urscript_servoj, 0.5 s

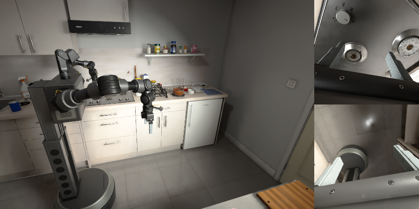R joints 121 39 -127 88 -74 24 134, 564 -387 1077, 0 0 -100, 0 -100 0, 110. L joints 44 123 -57 123 -68 9 118, 200 643 1063, 7 10 -99, -32 95 7, 88. Torso joints 777. Base. Camera 349 -1228 1618, 29 87 -40, 95 -31 1
servoj([2.1035, 0.6872, -2.2234, 1.5352, -1.2918, 0.4146, 2.3432]) # right
rq_move(0) # right
servoj([0.7724, 2.1544, -0.9895, 2.1488, -1.1829, 0.1618, 2.0675]) # left
rq_move(50) # left
set_torso([0.777])
set_base([0.000, 0.000, 0.0000])

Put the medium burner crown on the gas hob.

servoj([2.1039, 0.6879, -2.2232, 1.5365, -1.2916, 0.4138, 2.3439]) # right
servoj([0.7733, 2.1551, -0.9902, 2.1494, -1.1824, 0.1617, 2.0673]) # left
set_base([-0.152, -0.002, 0.0303])
